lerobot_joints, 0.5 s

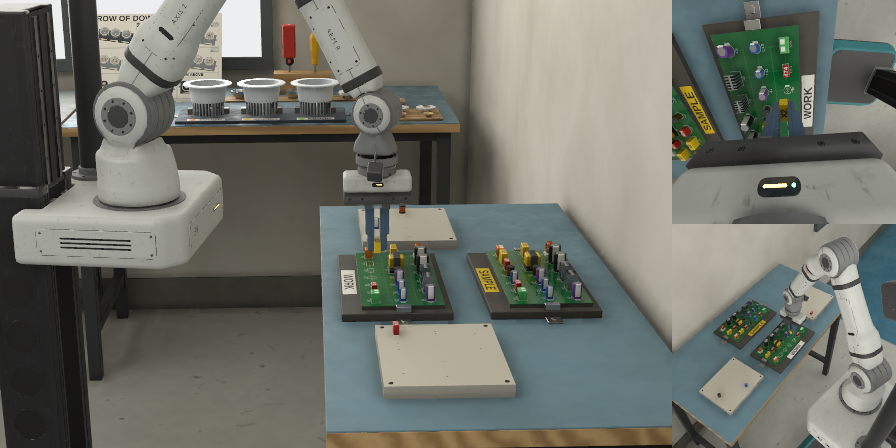R joints 11 30 122 -1 28 71, 495 -84 96, 1 -1 -100, -99 -15 0, 10. Torso joints 546. Base. Camera 670 -1866 680, -13 95 -29, 99 13 -1
{"j1.pos": 10.7, "j2.pos": 29.6, "j3.pos": 121.6, "j4.pos": -0.7, "j5.pos": 28.4, "j6.pos": 71.2, "grip.pos": 9, "t1.pos": 545.8, "forward.pos": 0.0, "left.pos": 0.0, "turn_left.pos": 0.0}

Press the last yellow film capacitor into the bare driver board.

{"j1.pos": -1.8, "j2.pos": 28.9, "j3.pos": 126.8, "j4.pos": -0.2, "j5.pos": 24.1, "j6.pos": 83.2, "grip.pos": 0, "t1.pos": 545.8, "forward.pos": -0.1, "left.pos": 0.0, "turn_left.pos": 0.0}
